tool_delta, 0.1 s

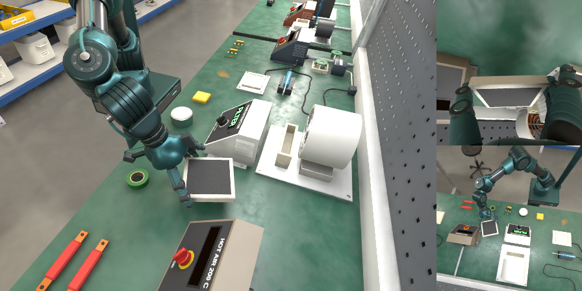R -55 504 386, 42 91 2, -2 -2 100, 126, tips 0 -74 145, 35 88 141, 12 71 147, -12 70 148, -35 87 141. Camera 593, 3 71 70, 100 -4 0

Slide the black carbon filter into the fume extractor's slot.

R467510468502495523486t500528507i500501499m500478505r500477505l500501500
